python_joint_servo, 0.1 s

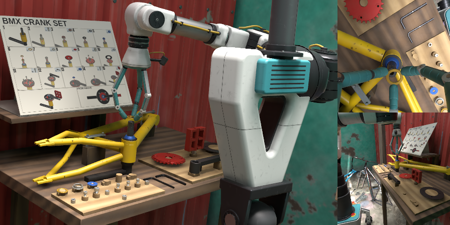R joints 97 29 -81 110 96 -99 -47, 546 -35 181, 0 0 -100, -62 78 0, 25, tips 0 -18 199, 17 10 199, -17 9 199. Torso joints 306. Base. Camera -675 800 531, 76 -61 -22, -60 -79 11
arm.servo_j([1.695, 0.515, -1.420, 1.921, 1.672, -1.722, -0.828])
arm.gripper.move(0.025)
arm.move_thumb(0.000, -0.018, 0.199)
arm.move_index(0.017, 0.010, 0.199)
arm.move_middle(-0.017, 0.009, 0.199)
torso.move(0.306)
base.move(0.000, 0.000, 0.000)

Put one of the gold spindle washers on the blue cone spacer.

arm.servo_j([1.690, 0.518, -1.426, 1.917, 1.662, -1.721, -0.836])
arm.gripper.move(0.010)
arm.move_thumb(0.000, -0.014, 0.198)
arm.move_index(0.010, 0.006, 0.197)
arm.move_middle(-0.010, 0.007, 0.197)
